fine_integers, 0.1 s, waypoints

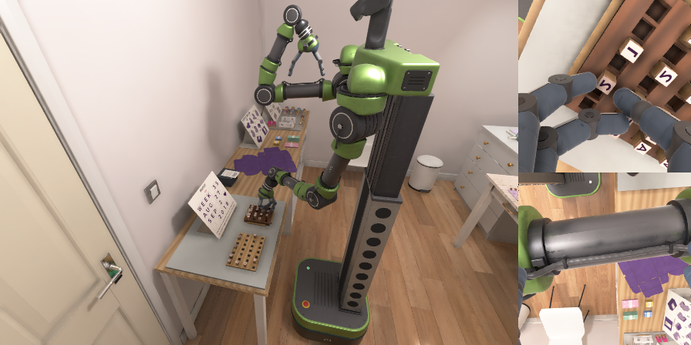R 266 -214 1587, 0 0 -100, 100 0 0, 126, tips 0 -75 146, 12 74 147, -12 74 147. L 427 -60 860, -8 1 -100, 89 46 -7, 0, tips 0 16 145, 12 -15 147, -12 12 128. Base. Camera 211 986 1831, 20 -81 -56, -98 -22 -3
26614,-21410,158710,-22200,-22200,17,12610,0,-7484,14559,1152,7362,14675,-1151,7362,14675,42746,-5951,86009,-15981,-26204,501,25,0,1574,14512,1152,-1483,14656,-1151,1162,12803,0,0,0

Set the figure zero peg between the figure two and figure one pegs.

26590,-21334,158726,-22207,-22209,14,12610,0,-7483,14560,1152,7360,14675,-1152,7360,14675,43066,-2805,88009,-15971,-26191,492,0,0,1613,14480,1152,-1463,14637,-1152,1215,12827,-19,33,1
